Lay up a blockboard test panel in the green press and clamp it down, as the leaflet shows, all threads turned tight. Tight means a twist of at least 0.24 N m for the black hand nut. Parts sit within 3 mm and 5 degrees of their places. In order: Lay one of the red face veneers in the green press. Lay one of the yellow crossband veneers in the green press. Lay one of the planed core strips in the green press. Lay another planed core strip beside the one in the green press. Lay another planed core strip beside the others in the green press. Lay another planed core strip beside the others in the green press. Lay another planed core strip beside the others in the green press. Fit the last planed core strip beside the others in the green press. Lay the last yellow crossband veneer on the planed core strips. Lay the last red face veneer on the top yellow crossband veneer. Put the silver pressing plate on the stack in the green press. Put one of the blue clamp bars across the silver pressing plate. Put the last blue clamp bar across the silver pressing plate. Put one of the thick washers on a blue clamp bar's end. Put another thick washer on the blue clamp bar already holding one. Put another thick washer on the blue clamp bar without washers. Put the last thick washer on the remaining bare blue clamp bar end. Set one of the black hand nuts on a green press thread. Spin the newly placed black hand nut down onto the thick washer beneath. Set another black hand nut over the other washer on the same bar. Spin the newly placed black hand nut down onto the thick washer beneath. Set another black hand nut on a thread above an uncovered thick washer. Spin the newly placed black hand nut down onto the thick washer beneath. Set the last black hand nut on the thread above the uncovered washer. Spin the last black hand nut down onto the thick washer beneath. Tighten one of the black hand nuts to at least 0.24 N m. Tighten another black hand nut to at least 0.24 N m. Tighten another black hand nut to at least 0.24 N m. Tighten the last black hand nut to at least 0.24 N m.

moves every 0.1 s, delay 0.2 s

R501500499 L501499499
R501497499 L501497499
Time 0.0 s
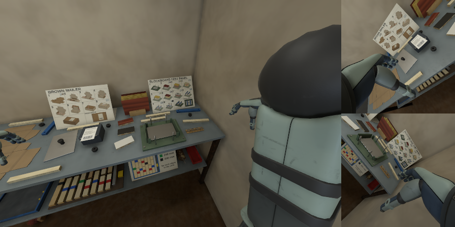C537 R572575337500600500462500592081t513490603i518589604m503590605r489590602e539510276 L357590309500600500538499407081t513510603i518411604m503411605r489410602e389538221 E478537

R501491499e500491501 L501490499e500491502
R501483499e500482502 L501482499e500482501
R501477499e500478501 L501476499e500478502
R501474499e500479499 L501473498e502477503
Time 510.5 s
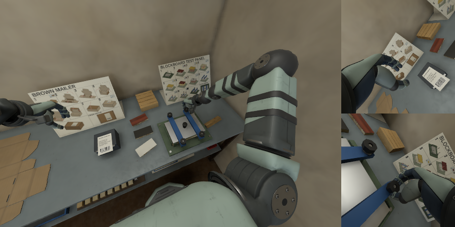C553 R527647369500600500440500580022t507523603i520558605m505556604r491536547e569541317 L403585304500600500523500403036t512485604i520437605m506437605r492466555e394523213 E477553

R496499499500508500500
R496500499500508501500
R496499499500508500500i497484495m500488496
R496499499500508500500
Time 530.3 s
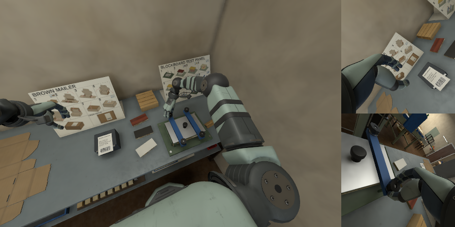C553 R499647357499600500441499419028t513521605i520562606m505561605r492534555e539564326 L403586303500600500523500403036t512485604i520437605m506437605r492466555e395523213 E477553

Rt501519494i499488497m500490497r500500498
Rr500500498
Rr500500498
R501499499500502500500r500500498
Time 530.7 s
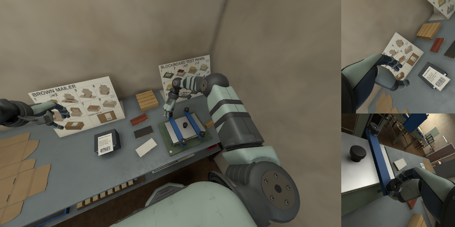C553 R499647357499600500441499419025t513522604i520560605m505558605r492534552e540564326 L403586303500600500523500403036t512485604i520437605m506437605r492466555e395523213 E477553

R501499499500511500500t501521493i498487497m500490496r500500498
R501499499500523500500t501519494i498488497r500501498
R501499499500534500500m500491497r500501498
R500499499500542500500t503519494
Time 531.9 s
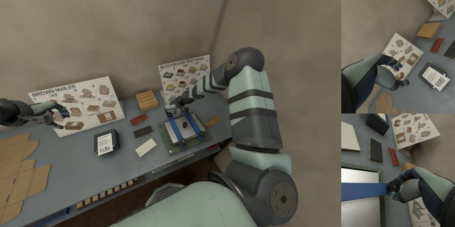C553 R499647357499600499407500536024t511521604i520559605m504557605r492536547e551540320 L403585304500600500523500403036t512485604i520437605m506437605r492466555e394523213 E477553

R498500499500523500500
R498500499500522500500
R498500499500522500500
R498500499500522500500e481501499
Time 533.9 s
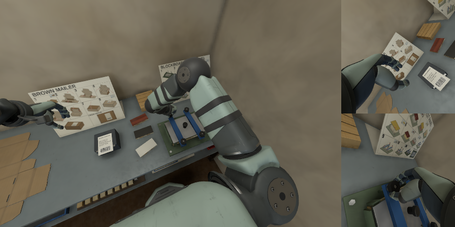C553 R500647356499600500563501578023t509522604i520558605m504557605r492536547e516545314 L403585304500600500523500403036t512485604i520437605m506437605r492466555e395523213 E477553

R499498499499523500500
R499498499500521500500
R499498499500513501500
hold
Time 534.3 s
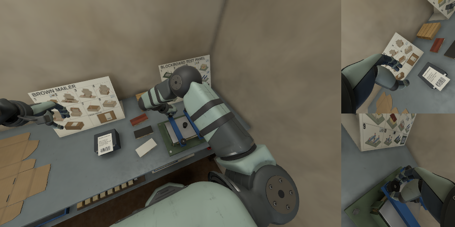C553 R499647356499600499585501553023t510522604i521558605m504557605r492536547e511551313 L403585303500600500523500403036t512485604i520437605m506437605r492466555e395523213 E477553

hold
R500498499500499500500t509522492i497488496m500490496
Rt503508498i499496499m500497499
R500498499500498501500t500499500i500501500m500501500
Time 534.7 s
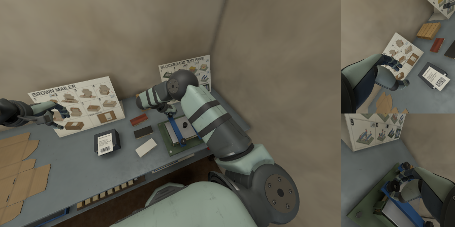C553 R500647356499600500590501543023t510522604i521558605m504557605r492536547e510553313 L403585303500600500523500403036t512485604i520437605m506437605r492466555e395523212 E477553

R500498499500498501500
R500498499499498500500t500499500
R500498499499498500500t500499500i500500499m500500499
Rt500497500i500502500m500502500
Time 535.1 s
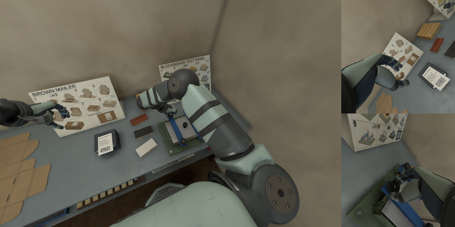C553 R499647356499600500589501546027t509521604i521561605m504559605r492536547e511552313 L403585303500600500523500403036t512485604i520437605m506437605r492466555e395523213 E477553

Rt501493500i500506500m500506500r500499502
Rt502492500i499509500m501509500r500499504
Ri499505500r500499504
Rt502497501i499501500m501502500r500499505
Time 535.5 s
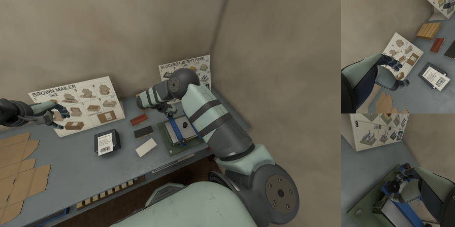C553 R499646356499600499588501547033t509518604i521564605m504562605r492536548e511552313 L403585304500600500523500403036t512485604i520437605m506437605r492466555e395523213 E477553

Ri500498500m500498500r500499504
R503500500t501500500i500498500r500500503
R504500500m500499500r500500502
hold
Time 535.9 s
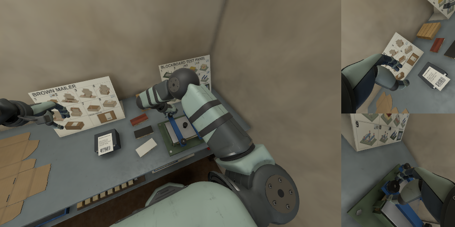C553 R499646356499600499588501547044t512512605i520568605m505568605r492534553e511552313 L403586304500600500523500403036t512485604i520437605m506437605r492466555e395523213 E477553

hold
hold
R502500499501492500500
R503501500501482499500
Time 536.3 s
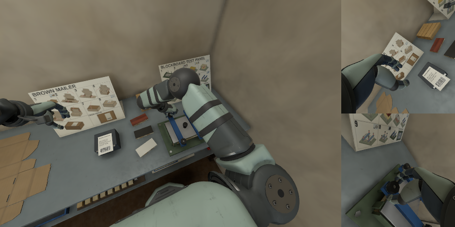C553 R500646356499600499588501547042t512512604i520567605m505567605r492534555e511552314 L403585304500600500523500403036t512485604i520437605m506437605r492466555e395523213 E477553

R503501500501467499500
R503500500500454500500
R503500499500448500500
R502500499500448501500
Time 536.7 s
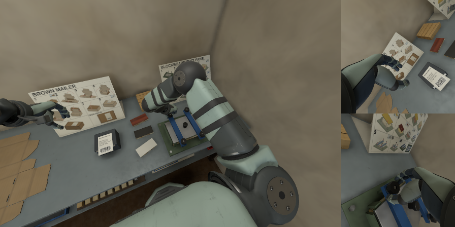C553 R500647356500600500564500577042t512512604i520567605m505567605r492534555e514547314 L404586303500600500523500403036t512485604i520437605m506437605r492466555e395523213 E477553

R501500499499450501500
R501500499500452500500
R501500500500454501500
R501499500500454501500
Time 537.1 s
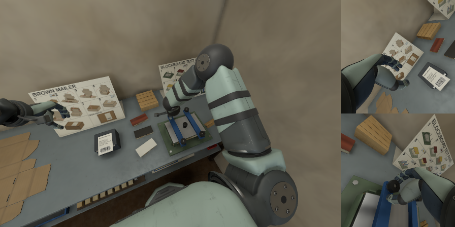C553 R500647356500600500491500600042t512512604i520567605m505567605r492534555e528537316 L403585304500600500523500403036t512485604i520437605m506437605r492466555e395523213 E477553

R501499500500452501500
R501499500500449500500
R501499500500447500500
R501499500499446501500
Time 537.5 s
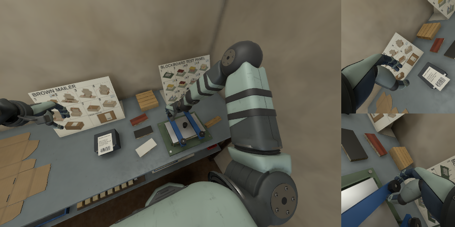C553 R500647356500600500428500570042t512512604i520567605m505567605r492534555e546537318 L403585304500600500523500403036t512485604i520437605m506437605r492466555e395523213 E477553

R501499499499456500500
R502500499500478500500
R501500499500494500500
hold
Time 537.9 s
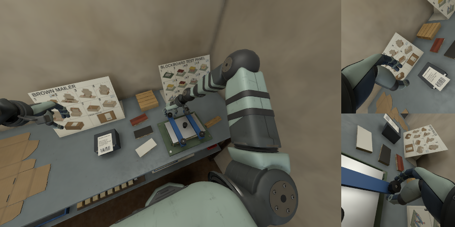C553 R500647356500600500400500508042t512512604i520567605m505567605r492534555e549543321 L403585304500600500523500403036t512485604i520437605m506437605r492466555e395523212 E477553

Rt501503500i500497500m500497500
Rt501505500i500495500m500495500
Ri500495500m500495500
Rt500504500i500495500m500499500
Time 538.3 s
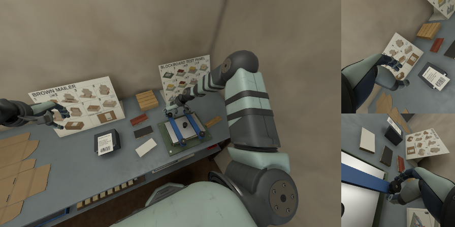C553 R500647356500600500400500506040t512513604i520565605m505565605r492534555e549544321 L403585304500600500523500403036t512485604i520437605m506437605r492466555e395523213 E477553

R501499499t500504500i499500500m500501500
Ri500501500
Rt500503500
Rt500503500
Rt500503500
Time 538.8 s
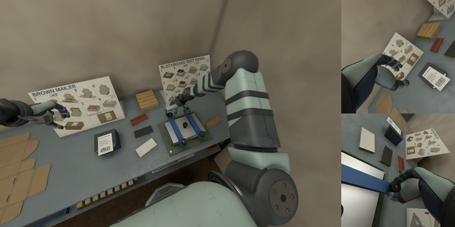C553 R500647356500600500400500507033t513519604i520564605m505565606r492534555e549543321 L403585304500600500523500403036t512485604i520437605m506437605r492466555e395523213 E477553

Rt500503500
Rt500503500
Rt500503500
Rt500506498i499495499m500495498
Rt501512497i499492499m500492498r500500497
Rt501513496i499491499m500492498
Rt501516495i499491498m500491498
Rt502519493i499490498m499490497r500500498
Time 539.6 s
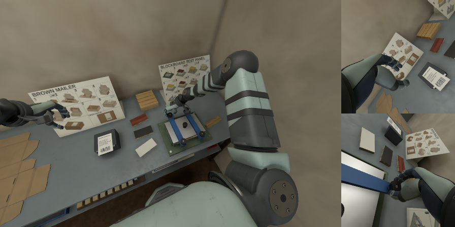C553 R500647356500600500400500507027t513524604i520562605m506563605r492534554e549544321 L403585304500600500523500403036t512485604i520437605m506437605r492466555e395523213 E477553

Rt502520493r500500498
Rt502521493i498489498m499489497r500500498
Rt503523491i498488497m500487496r500500498
R500499500500501500500t503528488i498485496m500485495r500500498
R500499500500509500500r500501498
R500499500500519500500r500501498
R501499500501523501500
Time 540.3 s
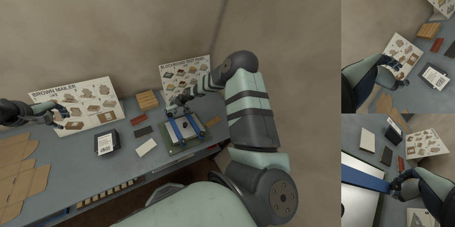C553 R500647356500600500400500507025t513525604i520561605m505563605r492534550e549544321 L403585304500600500523500403036t512485604i520437605m506437605r492466555e395523213 E477553

R501499501501524500500t507528487i497487496r500501499
R501500502500525500500
R501499503501525500500t511528488i497488497m498483495r500501499
R502499503501519500500
